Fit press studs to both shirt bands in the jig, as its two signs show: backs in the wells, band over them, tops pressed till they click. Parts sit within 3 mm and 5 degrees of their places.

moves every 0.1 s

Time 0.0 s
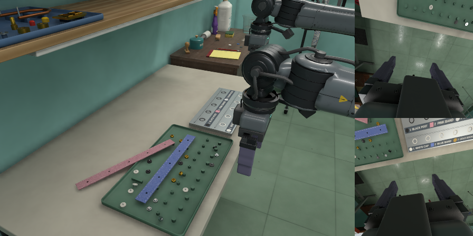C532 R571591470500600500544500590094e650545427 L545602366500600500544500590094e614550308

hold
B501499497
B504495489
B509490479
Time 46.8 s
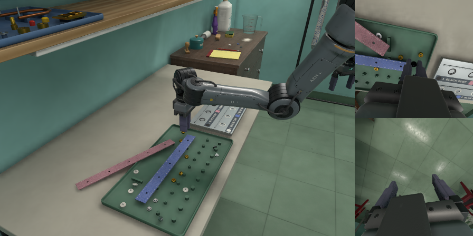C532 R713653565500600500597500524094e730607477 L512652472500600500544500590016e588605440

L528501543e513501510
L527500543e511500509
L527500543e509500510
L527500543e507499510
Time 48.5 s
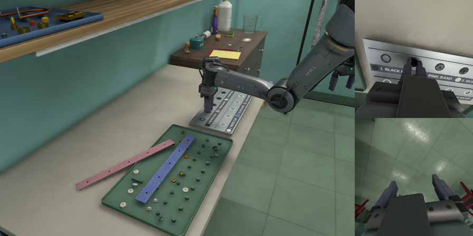C532 R713653565500600500597500524094e730607477 L538656514501600500544500590016e592603449

L500505500500500500510
L500502500500500500506
hold
hold
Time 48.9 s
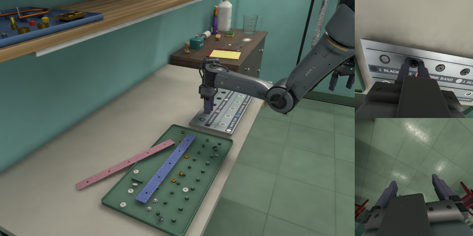C532 R713653565500600500597500524094e730607477 L538657514501600500544500590026e592603448

hold
hold
hold
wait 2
L500491499503500503500
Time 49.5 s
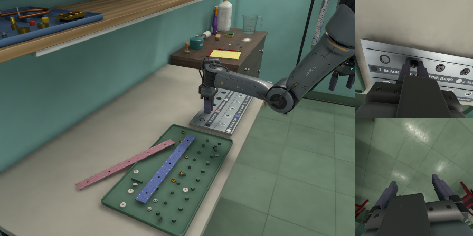C532 R713653565500600500597500524094e730607477 L538656514500600501544499590022e592603448

L499483496505500505500
L496487481504499504500
L491493465503499503500
L488497455502499502500
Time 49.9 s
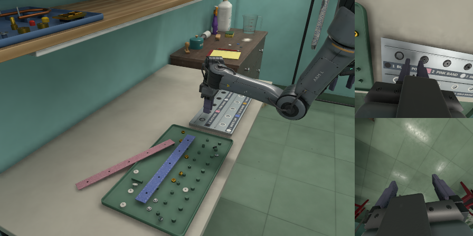C532 R713653565500600500597500524094e730607477 L535651503494600507543496590022e599607443

L486500451501499502500
L486500450500499502500
L486500449500499502500
L486500449499499501500e511503495
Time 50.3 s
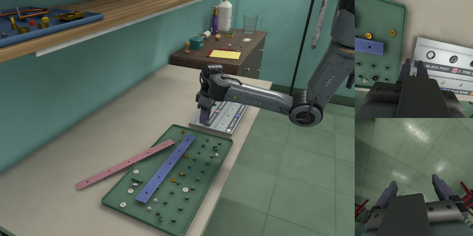C532 R713653565500600500597500524094e730607477 L529651481491599508542497591022e607610437

L486500449498498501500e507501498
L486500450e504501498
L486500449498499501503e502501498
L486500449498499501500
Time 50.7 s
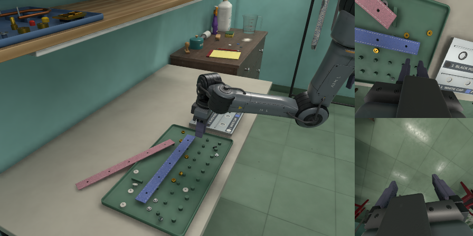C532 R713653565500600500597500524094e730607477 L524651458489599505540499592022e609610437

L486500449498498501500
L486500449
L487500452498499500500
L491500471e496501490
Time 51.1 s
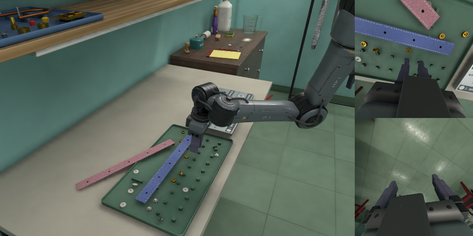C532 R713653565500600500597500524094e730607477 L519651436489599503538501592025e607610436

Le505503485
Le509504483
Le509504484
Le508503485
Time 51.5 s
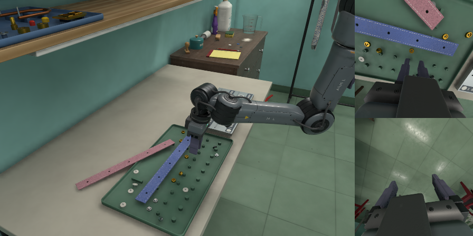C532 R713653565500600500597500524094e730607477 L518651436489599503538502592025e610612429

Le506502486
L500500500e505502486
Le504502486
hold
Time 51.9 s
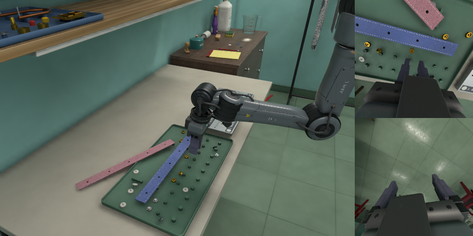C532 R713653565500600500597500524094e730607477 L518651436489599503538502592025e612613423

Le502500487
L499499498
L495500479499499500500e497500492
L489501460499499499500e491500495
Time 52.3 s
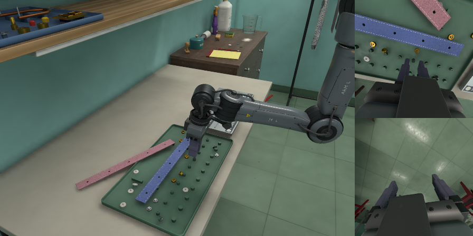C532 R713652566500600500597500524094e730607477 L517651430489599502538502593025e612613419

L486500449498499498500e486499498
L486500449498499497500e482499498
L486501451499499497500e480498494
L487503453499499497500e480497491
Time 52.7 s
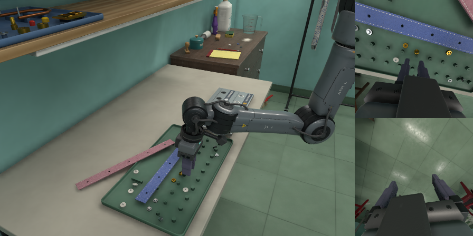C532 R713652565500600500597500524094e730607477 L511652407494600500537502593025e604612418

L490505462499499496500
L494507475500499495500
L496505486500499496500
L498503493
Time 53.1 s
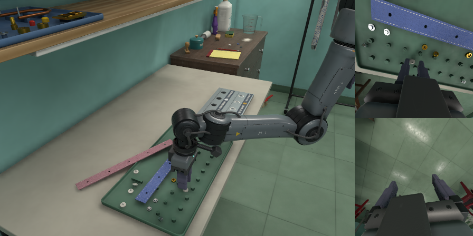C532 R713653565500600500597500524094e730607477 L509654397500600500536500593025e597611415

L500502496
hold
hold
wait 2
L499504501
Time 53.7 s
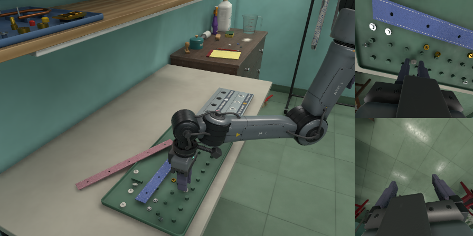C532 R713653565500600500597500524094e730607477 L509654396500600500535500594025e597611414

L499508501500500499500
L500509500
L500508500
L500507500
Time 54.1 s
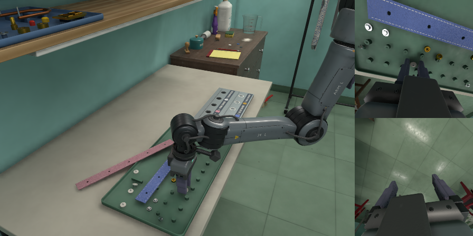C532 R713653565500600500597500524094e730607477 L508658397501600500535500594025e597611414

L500505500
hold
hold
L500500500500500500485
hold
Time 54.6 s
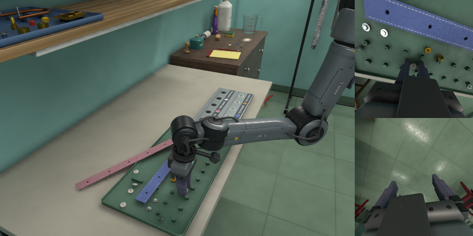C532 R713653565500600500597500524094e730607477 L508659397501600500535500594025e597611414

hold
hold
hold
hold
L500499500500500501493
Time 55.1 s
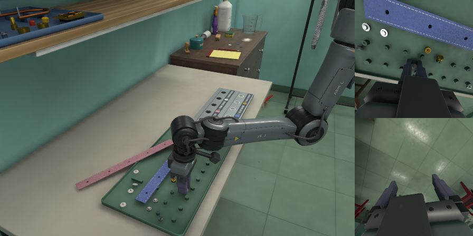C532 R713653565500600500597500524094e730607477 L508659397500600500535500594016e597611414

hold
hold
hold
L500492500499500502500
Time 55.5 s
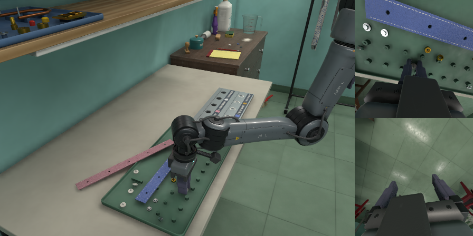C532 R713653565500600500597500524094e730607477 L508659397499600500535500594016e597611414

L501483502499500505500
L506482511500500507500
L511486523500501506500
L517492535500501503500
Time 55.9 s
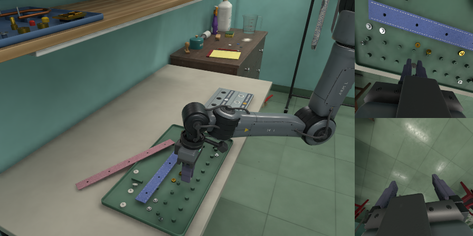C532 R713653565500600500597500524094e730607477 L512651404490600499536505593016e604612416

L521497543501501501500
L523500546502501501500
L523501547
L523500547502501500500
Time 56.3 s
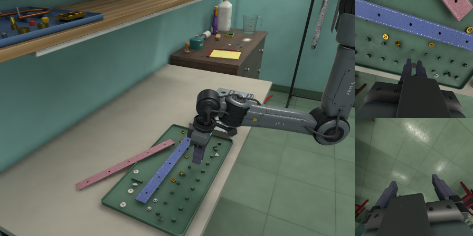C532 R713653565500600500597500524094e730607477 L521651425489599501537504593016e615613418

L523500547502501500500
L523500547502501500500
L523500547502501500500
L523500547502501499500
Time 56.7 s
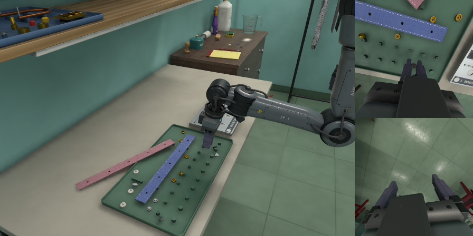C532 R713653565500600500597500524094e730607477 L531651446489599503538501592016e621613415

L523500547503501499500
L523500547
L523500547502501499500
L523500547501501498500
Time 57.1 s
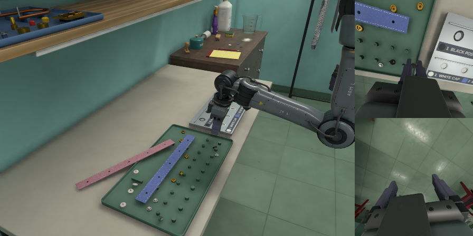C532 R713653565500600500597500524094e730607477 L541651467490599506539498592016e621613414

L522500547501501497500
L522500547500501497500
L523500547
L523500547500501498500
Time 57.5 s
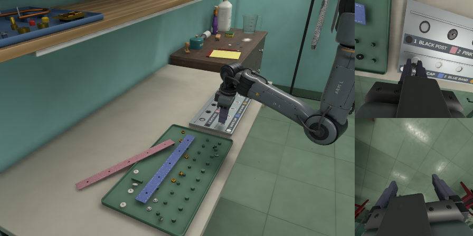C532 R713653565500600500597500524094e730607477 L551651488493600506540498592016e614613417

L523500547500501497500
L523500547499501497500
L523500547499501498500
L522500546
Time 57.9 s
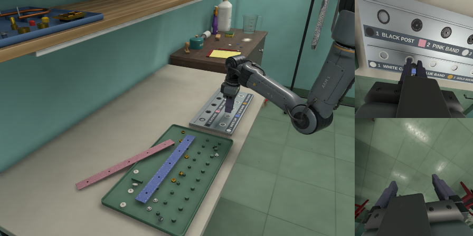C532 R713653565500600500597500524094e730607477 L561651509497600504541498591016e608612428

L523500546499501499500
L523500546499501498500
L523499547499501498500
L523499547499501499500
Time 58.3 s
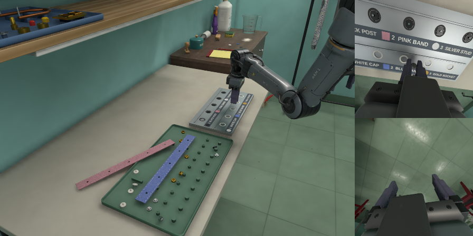C532 R713653565500600500597500524094e730607477 L570651530499600502543499590016e604608444

L523500546499501499500
L522501544499500499500
L520502541499500499500
L516504532
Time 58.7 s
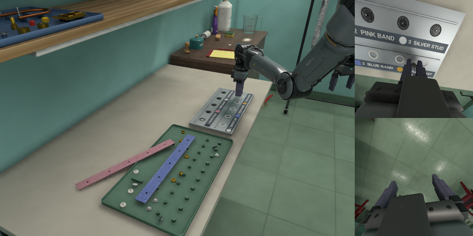C532 R713652565500600500597500524094e730607477 L579652549500600500543500590016e604599461

L511506522
L506506512
L504504506
L502501503
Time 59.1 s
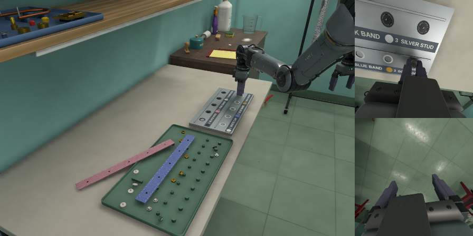C532 R713653565500600500597500524094e730607477 L582654554500600500543500590016e604595467

L500500501500501500500
hold
hold
L501503500
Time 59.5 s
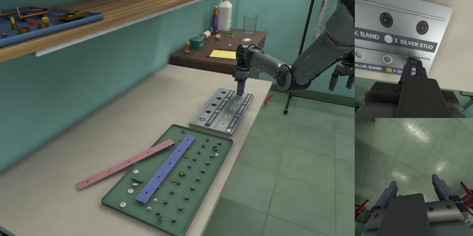C532 R713653565500600500597500524094e730607477 L582654555500600500544500590016e604595467

L502506501
L502506501
L501504501500500500510
L500502500500500500506
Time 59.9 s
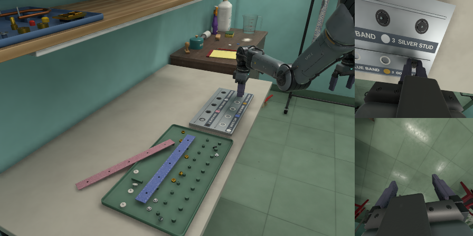C532 R713653565500600500597500524094e730607477 L582657555500600500544500590016e605595468

hold
hold
hold
hold
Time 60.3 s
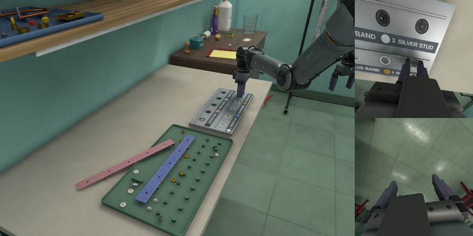C532 R713653565500600500597500524094e730607477 L582657555500600500544500590022e605595468

hold
hold
L499492499
L497484496
L487487485
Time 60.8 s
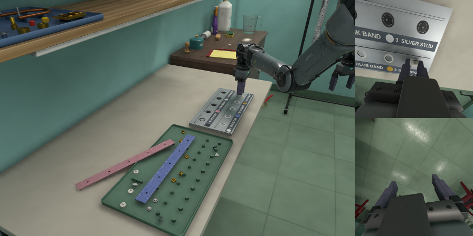C532 R713652565500600500597500524094e730607477 L581652554500600500544500590022e604596467

L476494473
L469498463
L466499460
L466500461
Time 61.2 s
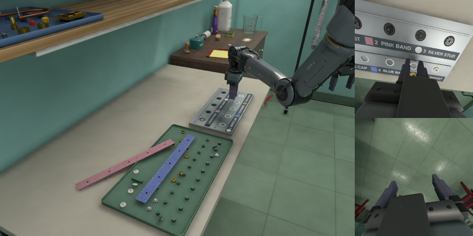C532 R713653565500600500597500524094e730607477 L568651537500600500544500590022e602602455

L466501461
L466501460
L466500460
L466500460
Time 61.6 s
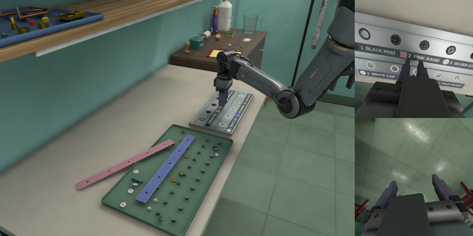C532 R713653565500600500597500524094e730607477 L553651519501600500544500590022e600607444

L466501460
L466501460
L466500461
L466500461
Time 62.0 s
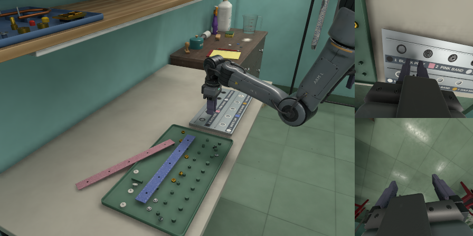C532 R713653565500600500597500524094e730607477 L538651501501600500544500590022e599609436

L466500460
L465500460
L465500461500500500503
L466500461
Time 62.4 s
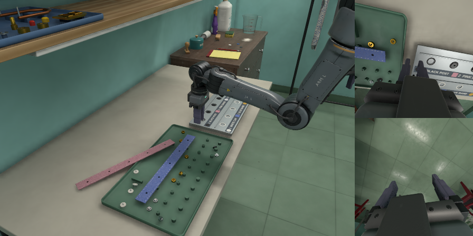C532 R713653565500600500597500524094e730607477 L523651483501600501544499590022e597609432

L466500460e491498497
L466500460e489497499
L466500460e485496500
L465500461e481495498
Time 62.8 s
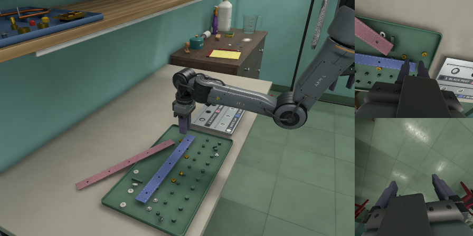C532 R713653565500600500597500524094e730607477 L508652464501600500544499590025e592608432

L466500461e479494494
L466500460e477493491
L466500460e476491489
L466499460e474490488
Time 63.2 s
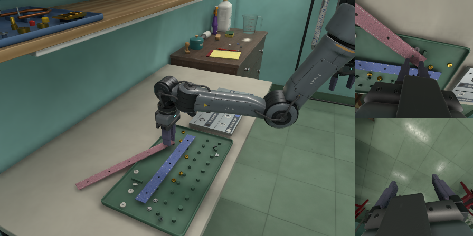C532 R713652565500600500597500524094e730607477 L493652446501600500544499590025e582605428

L465499460e473488486
L465500460e471486484
L466500460e470483483
L468501461e471481481
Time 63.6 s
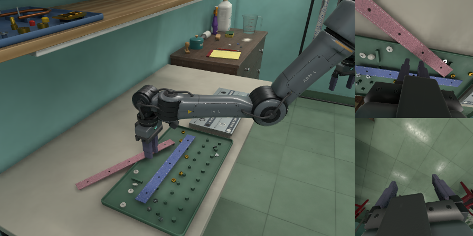C532 R713653565500600500597500524094e730607477 L478652428501600500544499590025e569598421

L469502464
L476504472
L484506481
L491506489
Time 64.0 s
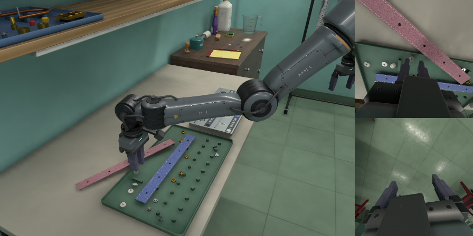C532 R713653565500600500597500524094e730607477 L469654417501600500544499590025e558590414

L495503495
L498501498
hold
hold
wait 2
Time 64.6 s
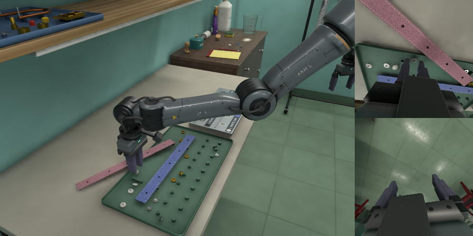C532 R713653565500600500597500524094e730607477 L468654416501600500544500590025e557588413

L499504501
L499509501
L500509501
L500508500
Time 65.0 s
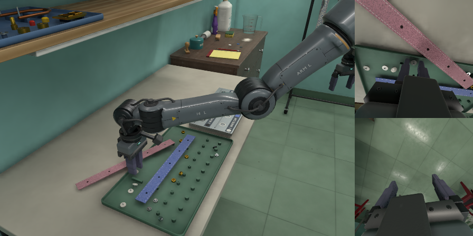C532 R713653565500600500597500524094e730607477 L468657416501600500544500590025e556588413

L500506500
L500504500
hold
hold
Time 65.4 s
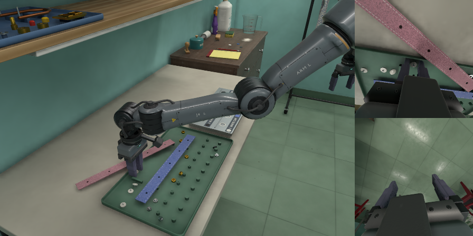C532 R713653565500600500597500524094e730607477 L468659416501600500544500590025e556587413

L500500500500500501485
hold
hold
hold
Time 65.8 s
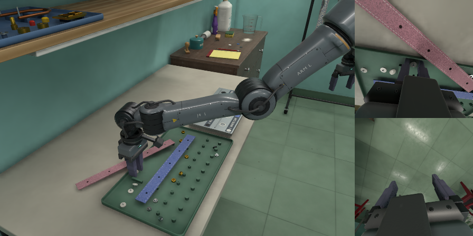C532 R713653565500600500597500524094e730607477 L468659416500600500544500590025e556588413

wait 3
L500500500500500500493
hold
hold
L500491500
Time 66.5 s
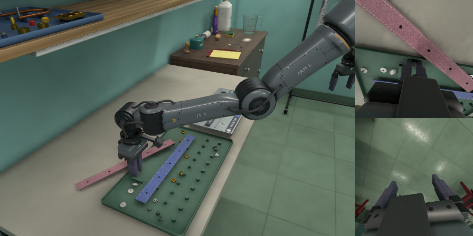C532 R713653565500600500597500524094e730607477 L468659416500600500544500590016e556588413

L502482502
L510481512
L521487523
L531495533500500499500
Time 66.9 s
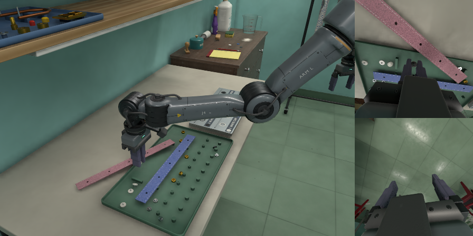C532 R712653565500600500597500524094e730607477 L472652421499600500544500590016e562593416

L536499539
L537500541
L537500541
L537501541
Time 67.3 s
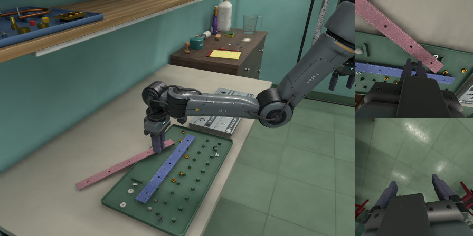C532 R713653565500600500597500524094e730607477 L488651439500600500544500590016e576602425

L537501541
L538500540e527510514
L537500540e525508513
L537501540
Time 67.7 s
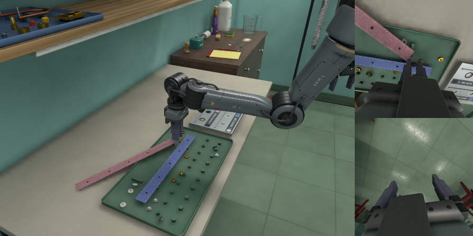C532 R713653565500600500597500524094e730607477 L505651458500600500544500590016e589607431

L537501540
L537500540
L537500540
L537500541
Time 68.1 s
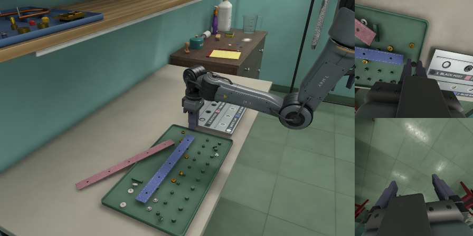C532 R713653565500600500597500524094e730607477 L521651476500600500544500590016e598609433

L537500541
L536500540
L537500540
L537500540
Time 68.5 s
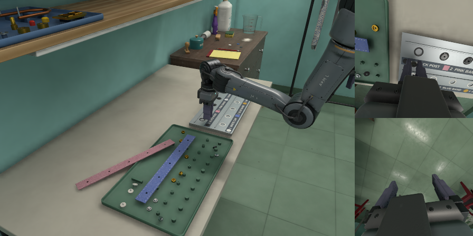C532 R713653565500600500597500524094e730607477 L537651495500600500544500590016e603610435

L537500541
L537500541
L537500540
L537500540
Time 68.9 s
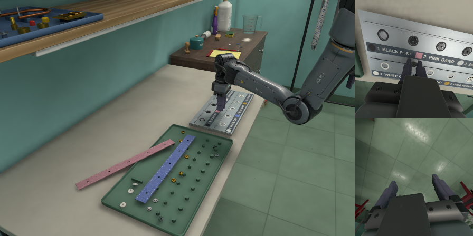C532 R713653565500600500597500524094e730607477 L553652513500600500544500590016e604609440

L536500540
L536501540
L534502537
L527504529
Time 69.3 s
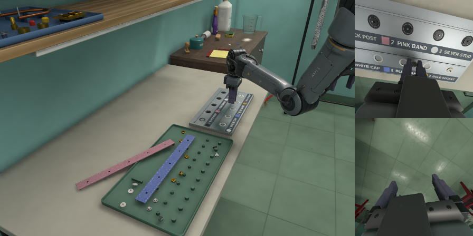C532 R713653565500600500597500524094e730607477 L569652531500600500544500590016e604606448

L519506521
L511506512
L506504506
hold
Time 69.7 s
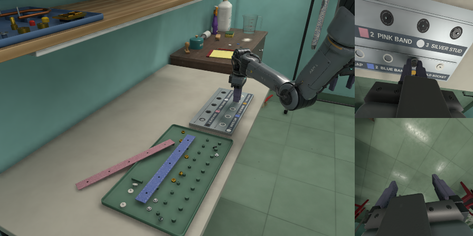C532 R713653565500600500597500524094e730607477 L574654537500600500544500590016e605604452

hold
hold
L501503501
L502506501
